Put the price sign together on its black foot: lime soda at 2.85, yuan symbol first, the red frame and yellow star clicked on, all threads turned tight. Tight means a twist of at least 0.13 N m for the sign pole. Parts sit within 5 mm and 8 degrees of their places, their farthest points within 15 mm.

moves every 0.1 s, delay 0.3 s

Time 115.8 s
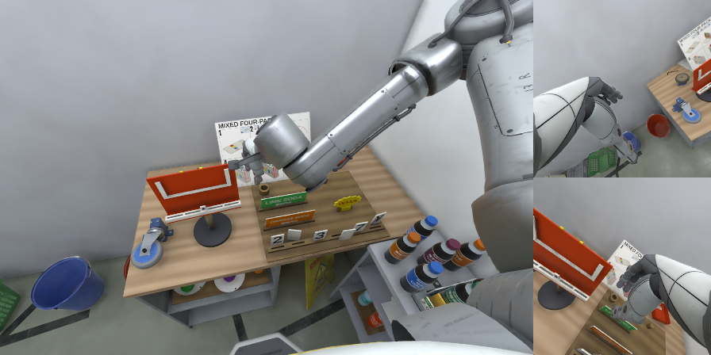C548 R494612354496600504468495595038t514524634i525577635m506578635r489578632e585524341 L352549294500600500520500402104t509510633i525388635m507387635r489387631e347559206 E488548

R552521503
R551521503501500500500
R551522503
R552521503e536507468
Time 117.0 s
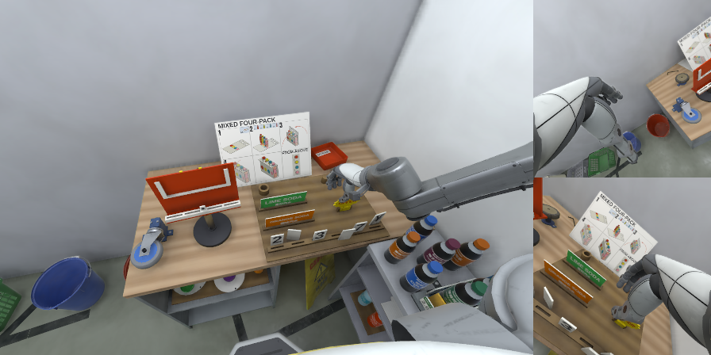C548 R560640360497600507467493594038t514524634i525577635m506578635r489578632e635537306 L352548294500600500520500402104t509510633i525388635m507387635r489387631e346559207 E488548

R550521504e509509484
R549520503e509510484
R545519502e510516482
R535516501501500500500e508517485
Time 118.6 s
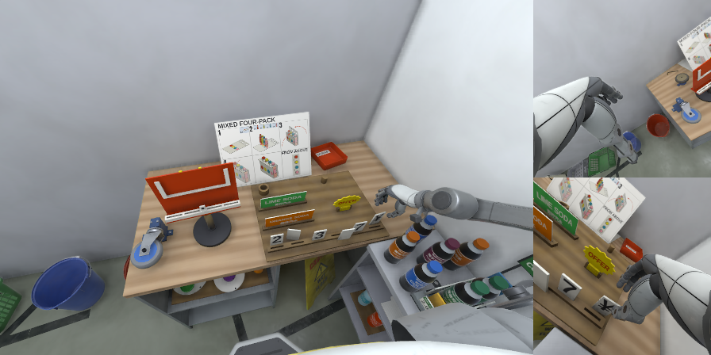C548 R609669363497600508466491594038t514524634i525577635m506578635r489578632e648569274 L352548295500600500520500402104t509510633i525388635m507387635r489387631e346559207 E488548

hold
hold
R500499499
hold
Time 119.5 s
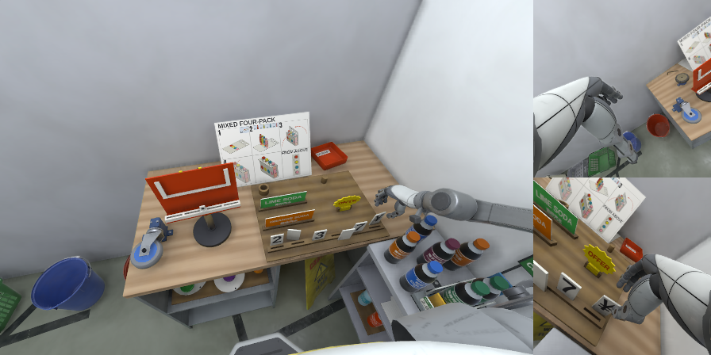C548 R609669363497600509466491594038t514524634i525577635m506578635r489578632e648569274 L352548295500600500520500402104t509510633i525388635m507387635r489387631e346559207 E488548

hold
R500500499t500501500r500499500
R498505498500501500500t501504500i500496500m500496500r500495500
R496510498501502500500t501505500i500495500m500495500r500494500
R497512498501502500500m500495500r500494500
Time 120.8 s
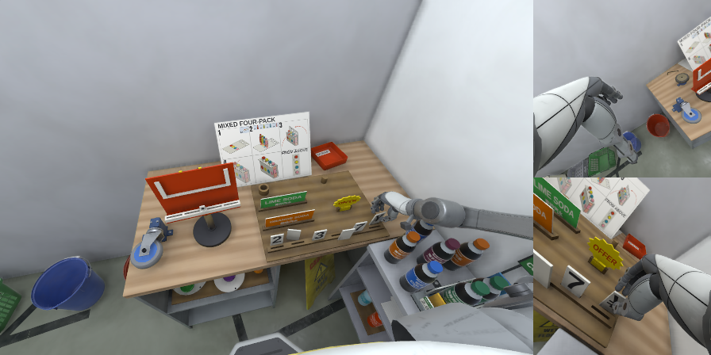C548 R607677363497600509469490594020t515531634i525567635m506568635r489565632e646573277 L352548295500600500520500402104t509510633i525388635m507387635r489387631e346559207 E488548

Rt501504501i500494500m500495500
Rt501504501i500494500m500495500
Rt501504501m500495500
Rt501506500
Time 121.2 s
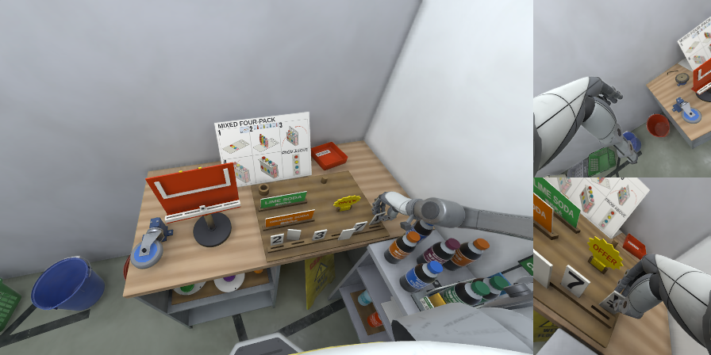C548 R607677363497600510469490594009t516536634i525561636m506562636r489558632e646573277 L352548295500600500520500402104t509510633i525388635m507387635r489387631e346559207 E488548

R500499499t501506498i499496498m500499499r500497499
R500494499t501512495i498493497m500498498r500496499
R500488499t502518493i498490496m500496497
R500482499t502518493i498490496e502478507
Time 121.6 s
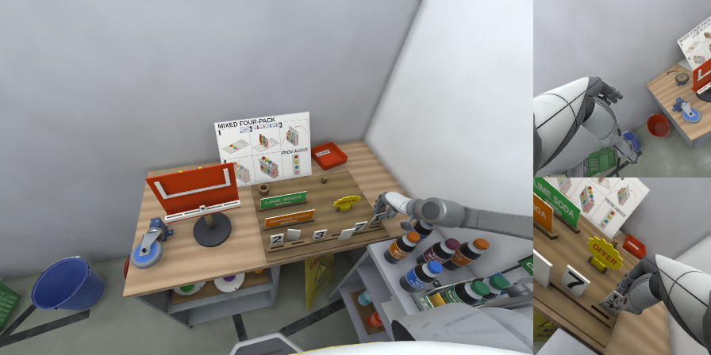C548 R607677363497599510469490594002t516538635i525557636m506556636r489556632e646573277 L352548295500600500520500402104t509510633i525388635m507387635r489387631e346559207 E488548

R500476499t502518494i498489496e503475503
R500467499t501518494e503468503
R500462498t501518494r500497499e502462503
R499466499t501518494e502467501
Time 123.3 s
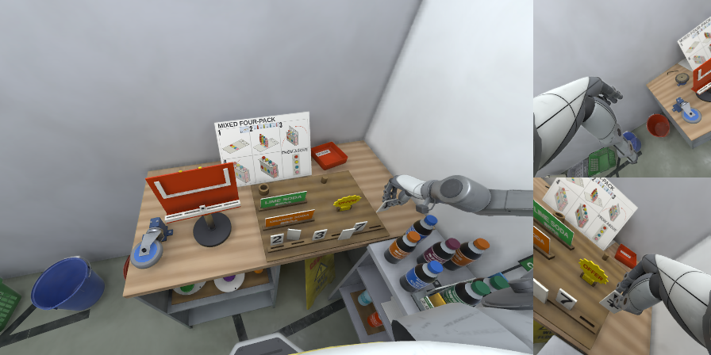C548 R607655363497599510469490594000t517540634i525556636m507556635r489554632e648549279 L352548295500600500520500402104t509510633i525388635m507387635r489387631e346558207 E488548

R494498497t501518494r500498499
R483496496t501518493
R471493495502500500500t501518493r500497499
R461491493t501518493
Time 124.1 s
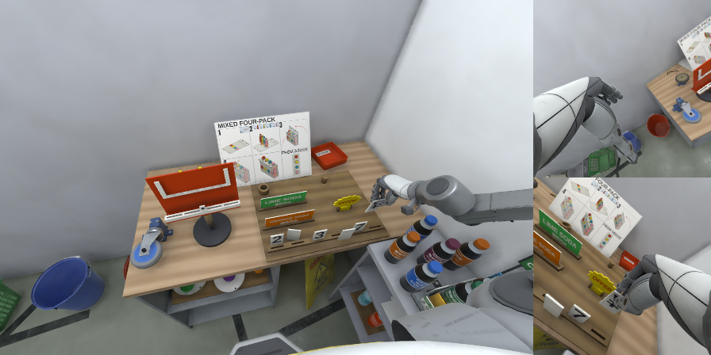C548 R593652361497599512469488594000t517540634i525556636m506555635r489553632e646545285 L352548295500600500520500402104t509510633i525388635m507387635r489387631e346558207 E488548

R449490490503500500500t500518493e488513526 Le500498500
R448490490503499499500t500518493r500497499
R448490490502499499500t500518493
R449490490502500500500t500518493
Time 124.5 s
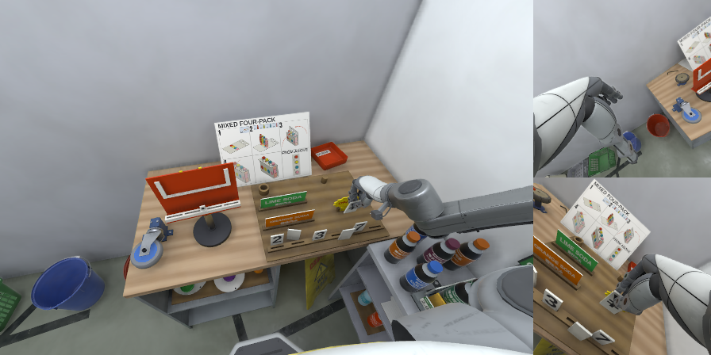C548 R571649357498599515468486594000t517540634i525556636m506555635r489553632e643548293 L352549295500600500520500402104t509510633i525388635m507387635r489387631e346559207 E488548

R449490491503500500500t500518493r500496498e475523534
R449490491503499500500t500518493m500499499e470523536
R449490491502499500500t500518494e466525535
R449490490502500500500t500518494e461526535
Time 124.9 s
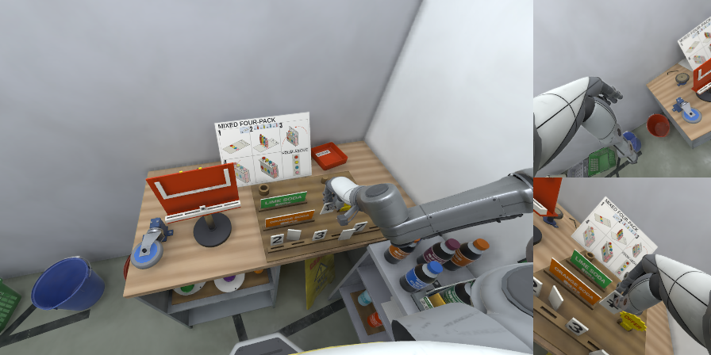C548 R549645353499598518468483593000t517540634i525556636m506555635r489553632e636556305 L352549295500600500520500402104t509510633i525388635m507387635r489387631e346559206 E488548

R449490490503500500500t500518494m500499500r500497499e456525535
R450489490503499500500t500518494e452523532
R450490490502499499500t500518494e449522530
R450490490502500499500t499518493r501496498e445521527
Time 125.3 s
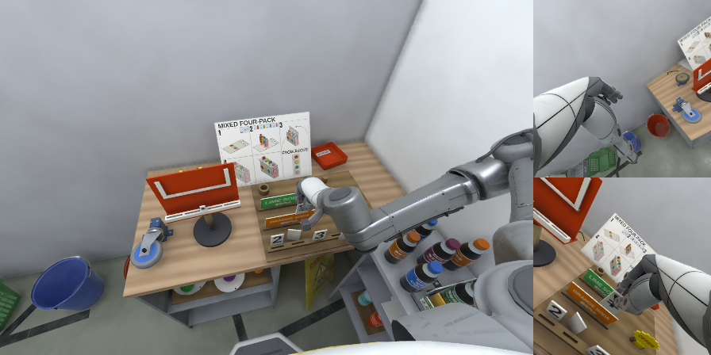C548 R526640350499598521467479592000t517540634i525556636m506555634r488553631e621567321 L352548294500600500520500402104t509510633i525388635m507387635r489387631e346558206 E488548

R449490490503500500500t499518493e442518524
R450490491503499500500t499518493e442514520
R450490491t499518493i497489495e441512516
R450489490502500500500t499518494e441510512
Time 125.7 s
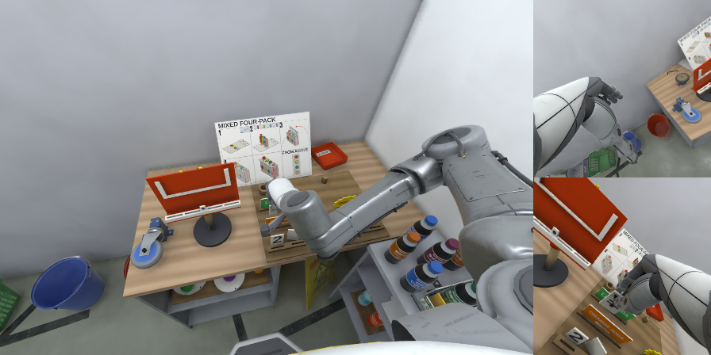C548 R504636346500597525466477591000t517540634i525556636m506556635r489553632e600577334 L352549294500600500520500402104t509510633i525388635m507387635r489387631e346559206 E488548

R450489490503500500500t499518493i498489495e440508508
R450489490503499500500t499517493r500497498e442505505
R450490490503499500500t499517494e444503502
R451490491t499518494e445501498
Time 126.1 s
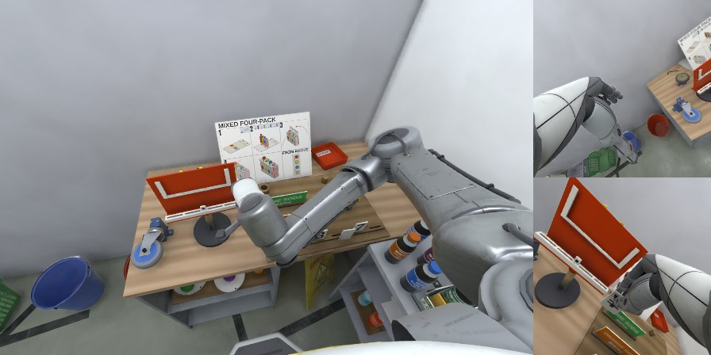C548 R482632342500596528466474590000t517540634i524556636m506556635r489553631e574582341 L352549294500600500520500402104t509510633i525388635m507387635r489387631e347559206 E488548

R451490491502500500500t499518494r500497499e446500495
R450489490503499500500t499518494e447497493
R450489490503499501500t499518494e448495490
R451489490503499501500t499518494r500496498e450494488
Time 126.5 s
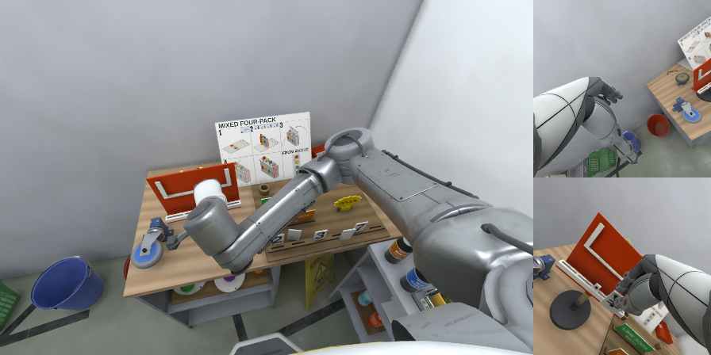C548 R459628339501595531465471589000t517540634i525555635m506556635r489553631e550584342 L352549294500600500520500402104t509510633i525388635m507387635r489387631e347558206 E488548

R454494494t499518494e456495487
R458502501502499500500t499518494e463497486
R469508507t499518494e476499489
R485513511t498518494e491501495
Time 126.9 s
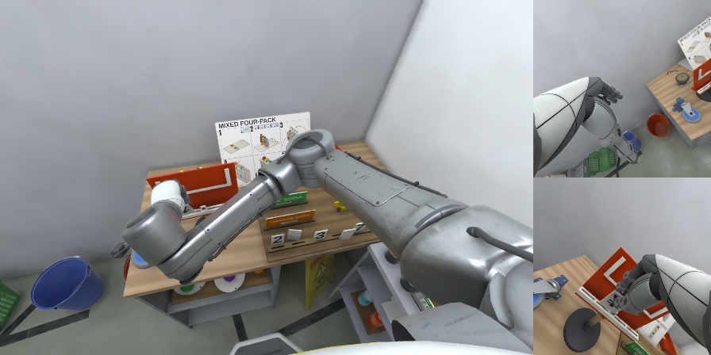C548 R437624335501594535464468588000t517540634i525555635m506556635r489554632e527582338 L352548294500600500520500402104t509510633i525388635m507387635r489387631e347558206 E488548

R497511510t498518494
R503505506t498518494
Rt498518494
Rt498518494
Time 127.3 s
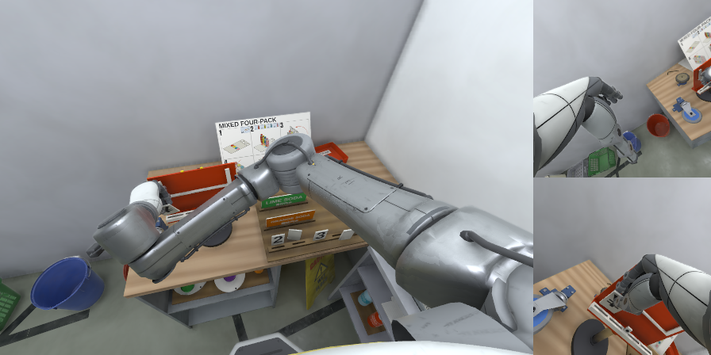C548 R426628339502593536463467587000t517540635i525556635m506556635r489553631e516581334 L353549294500600500520500402104t509510633i525388635m507387635r489387631e347558207 E488548

Rt498518494
Rt498518493
Rt498518493
Rt498518493
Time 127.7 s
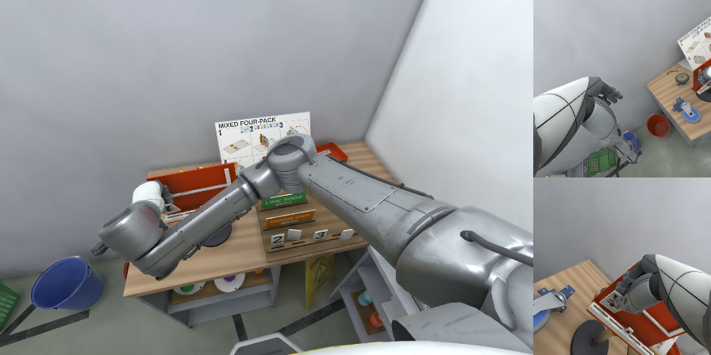C548 R426629340501593536463467587000t517540635i525556635m506556635r489553631e517582334 L352548294500600500520500402104t509510633i525388635m507387635r489387631e347558206 E488548

Rt498518494
Rt498518494
Rt498518494
R502499499t498518494
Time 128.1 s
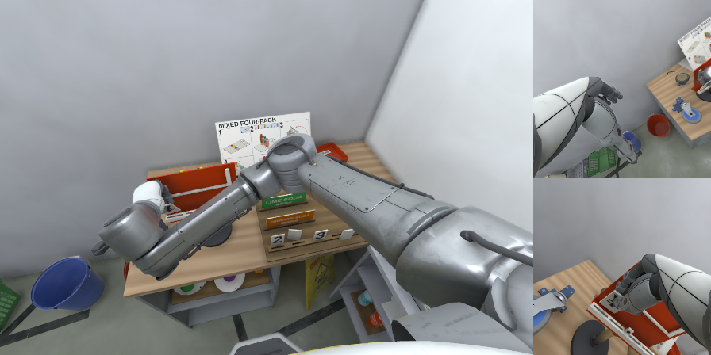C548 R426629340501593536463467587000t517540634i525556635m506556635r489553631e517582334 L352549294500600500520500402104t509510633i525388635m507387635r489387631e347558206 E488548

Rt498518494
Rt498518494
Rt498518493
Rt498518493
Rt498518493
R501503498500501500500t498518494
R502507498499502500500t498518494
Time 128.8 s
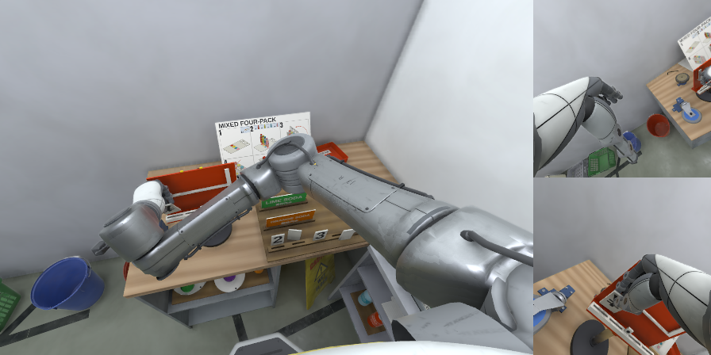C548 R426629340501593536463467587000t517540635i525556635m506556635r489553631e517582334 L352549294500600500520500402104t509510633i525388635m507387635r489387631e347558206 E488548

R502508499t498518494
R501507499t498518493
R501505499t498518493
R502504500t498518493
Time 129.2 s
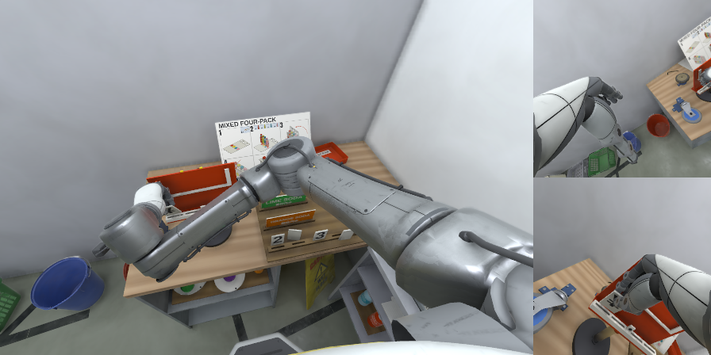C548 R426631340502594535465468588000t517540635i525556635m506556635r489553631e517583333 L352549294500600500520500402104t509510633i525388635m507387635r489387631e347558207 E488548

R502503500t498518494
R501502500t498518494
R501501499t497518494
R501501499t497518493
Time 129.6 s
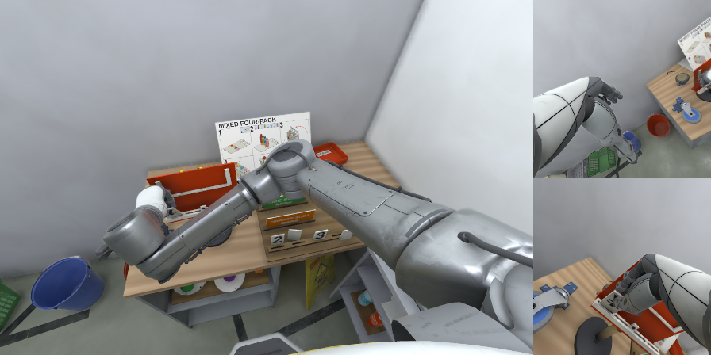C548 R426634340502594535465468588000t517540634i525556635m506556635r489553631e517585333 L352549294500600500520500402104t509510633i525388635m507387635r489387631e347558207 E488548

R500500499t497518493
R499500499t497518493
R500500499500500501500t497518493
R502501499500500502500t497518493m501500500
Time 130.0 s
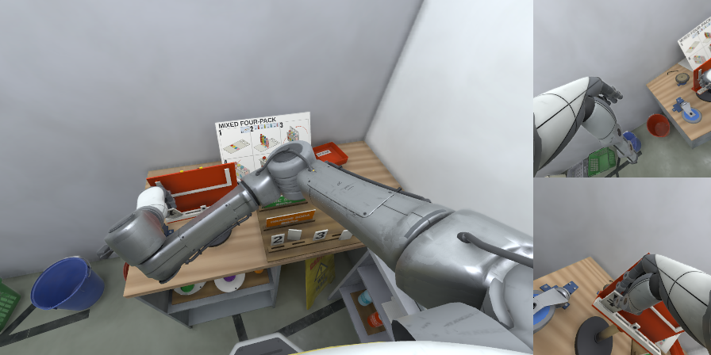C548 R426635340502594535465468588000t517540635i525556635m506556635r489553631e517585333 L352549294500600500520500402104t509510633i525388635m507387635r489387631e347558207 E488548

R504501499499500504500t497518493
R506501500498500506500t497518493
Rt497518494
R503500500t497518494
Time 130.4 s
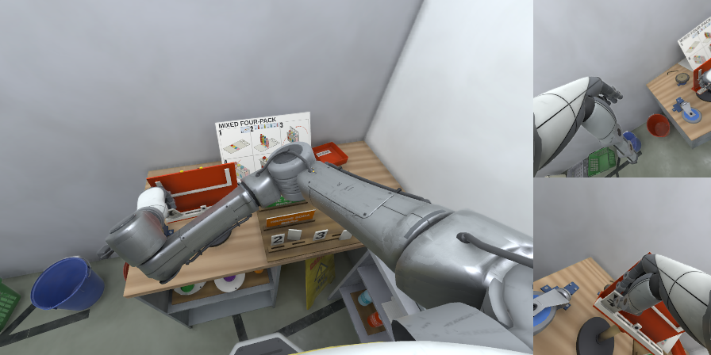C548 R426636340500594535466467588000t517540634i525556635m507556635r489553631e517586332 L352549294500600500520500402104t509510633i525388635m507387635r489387631e347558207 E488548

Rt497518494
Rt497518494
Rt497518494
R502500501503500501500t497518494
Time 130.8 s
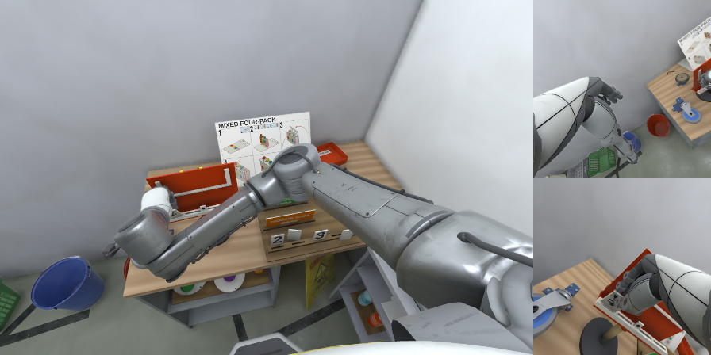C548 R427636340496594534467467588000t517540634i525555635m507556635r489553631e520587333 L352548294500600500520500402104t509510633i525388635m507387635r489387631e347558206 E488548

R502501502505499502500t497518494e498498500
R502502503507499503500t497518493
R501503504508499503500t497518494
R501503504508500502500t497518494m499499500
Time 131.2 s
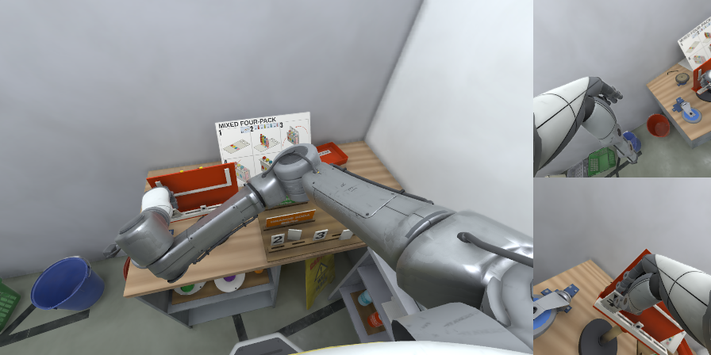C548 R427636341495593536467464587000t517540635i525555635m507556635r489553631e520588333 L352549294500600500520500402104t509510633i525388635m507387635r489387631e347558207 E488548

R501503504506500502500t497517494i497488495
Rt497516494
Rt497516494m500498499r500494497
Rt497516494
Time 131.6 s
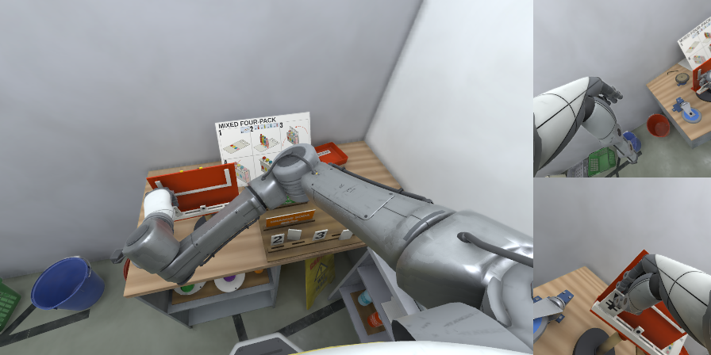C548 R426636343491588546468454583000t517541634i526557636m507557636r489555632e520588333 L352549295500600500520500402104t509510633i525388635m507387635r489387631e347558207 E488548

Rt497516494
Rt497512496i497490496r500496498
R502502500t499504499i499497499m500499500r500499499
Rt500499500i500501500m500501500r500501500
hold
Rt500499500m500501500
Rt500499500i500501500m500501500r500501500
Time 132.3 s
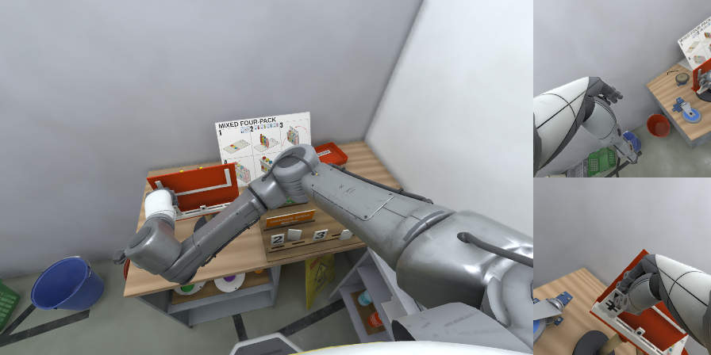C548 R426637343490588547468453582001t517541634i526558636m507557636r489556632e520588333 L352549295500600500520500402104t509510633i525388635m507387635r489387631e347558207 E488548

R501497499t500497500i500503500m500503500r500503500
R502491497t499495500i500507499m500507500r500507499
R503484493i499506499r500509499e497493502
R505481486t500498500i499503499m500506499r500506499e496492502
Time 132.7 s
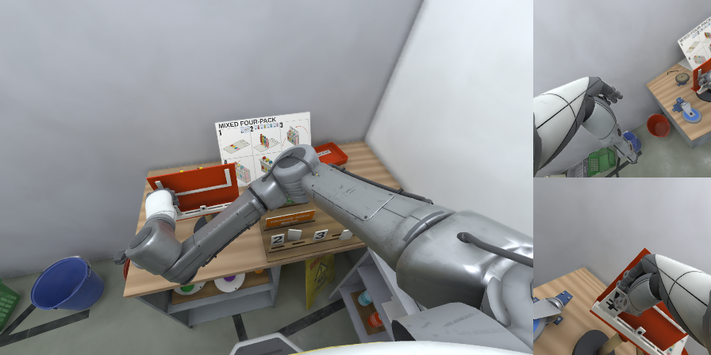C548 R427637343490588547468453582004t517538634i526559636m507558636r489557632e520588333 L352549294500600500520500402104t509510633i525388635m507387635r489387631e347558206 E488548

R507481481t500501500m500502499r500503500e495495500
R507484479t500502500e494498498
R506487481m500499500
R504492488
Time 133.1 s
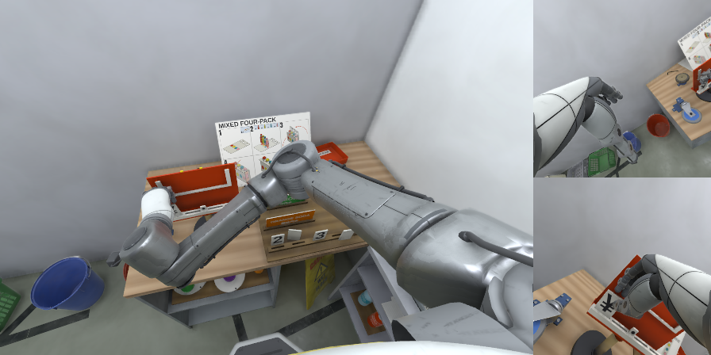C548 R428631339490588547468453582014t516534634i525565635m507565635r489565631e520586334 L352549294500600500520500402104t509510633i525388635m507387635r489387631e347558206 E488548

hold
hold
hold
R511503500499501500500t500498500i500502500m500503500r500502500
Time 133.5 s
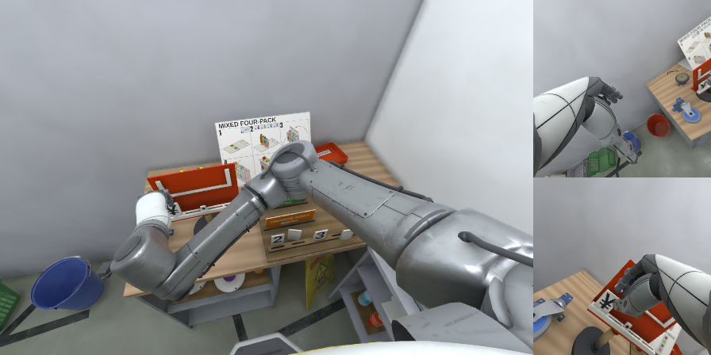C548 R429627333490588547468453582012t516536634i525565635m507565635r489566631e518586333 L352549294500600500520500402104t509510633i525388635m507387635r489387631e347558207 E488548

R522508501498501500500t499495500i500506500m500506500r500506500
R533512503496501500500t499491500i500509501m500509501r500509500e526507508
R541515505495502499500t498490500i500511501m500511501r500511500e534507509
R545517505495502499500t499492500i500508500m500508500e538509508
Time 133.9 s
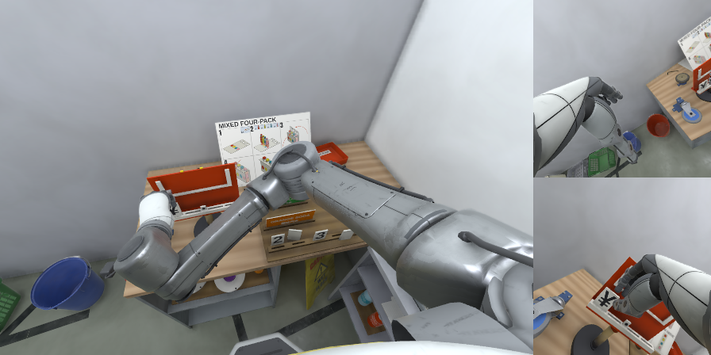C548 R432628333491588546469454583014t516535634i525566635m507566635r489566631e520586333 L352549294500600500520500402104t509510633i525388635m507387635r489387631e347558207 E488548

R546519505494502499500e541509506
R547519505494503499500e543508505
R547519505494503499500e544506503
R547519504494502499500e545504502
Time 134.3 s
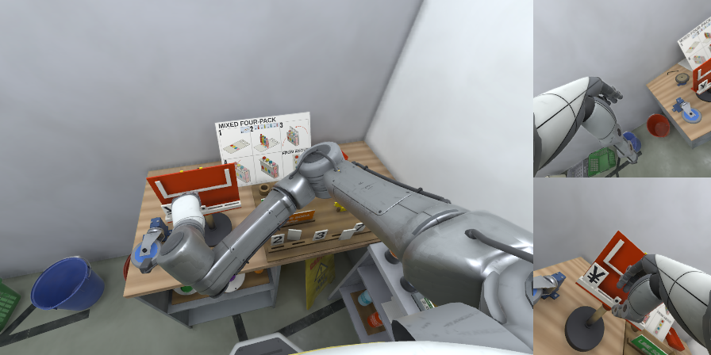C548 R449635335492591540470460587036t514525634i525577636m507577636r489578631e534590337 L352548294500600500520500402104t509510633i525388635m507387635r489387631e347558206 E488548

R547518505494502500500e546502500
R547519505494503500500e547500498
R547519505494503499500e546498496
R547518505494502499500e546496494
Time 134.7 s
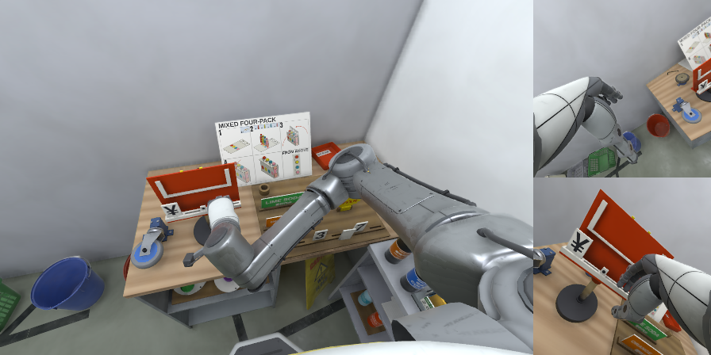C548 R469643337494595532473468591038t514524634i525578635m507578635r489578631e554593339 L352548294500600500520500402104t509510633i525388635m507387635r489387631e347558207 E488548

R547519505494502499500e547494493
R547519505494503499500e546491492
R546519505494502499500e544491489
R540522504495502500500e537493488
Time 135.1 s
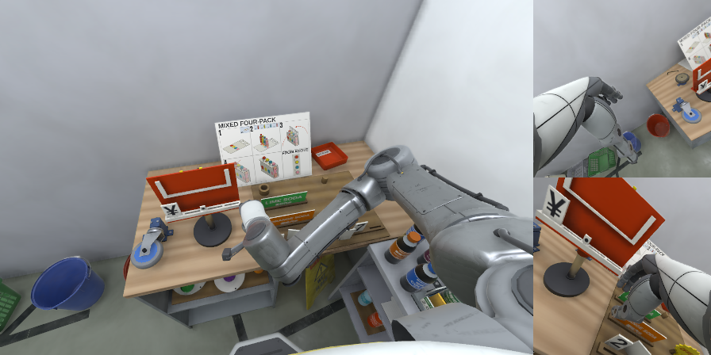C548 R489652339496597523476477594038t514524634i525578635m507578635r489578631e575592337 L352549294500600500520500402104t509510633i525388635m507387635r489387631e347558206 E488548

R532525503496502500500e528497489
R519524502e514503492
R508520500e503507495
R502510500
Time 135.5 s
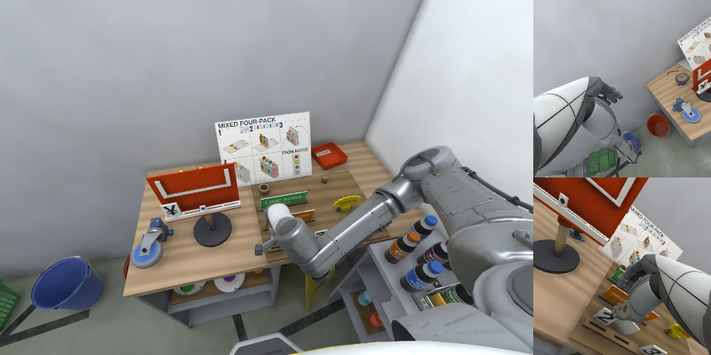C548 R507662341497599515479485597038t514524634i525578635m507578635r489578631e593589332 L352548294500600500520500402104t509510633i525388635m507387635r489387631e346559206 E488548

hold
hold
hold
hold
